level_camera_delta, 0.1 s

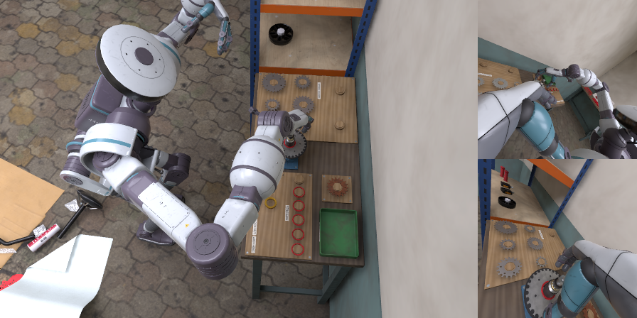R 156 1384 845, 0 100 0, 76 0 65, 90, tips 21 3 154, 33 113 154, 9 113 154. L -150 1190 1128, -52 31 -80, -86 -20 48, 119, tips 21 14 152, 30 -130 154, 6 -130 154. Base. Camera 2341, -2 88 48, 100 2 0

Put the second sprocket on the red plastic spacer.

R500470500t500500500i500500500m500500500 L500500500t500500500i500500500m500500500 B500500500
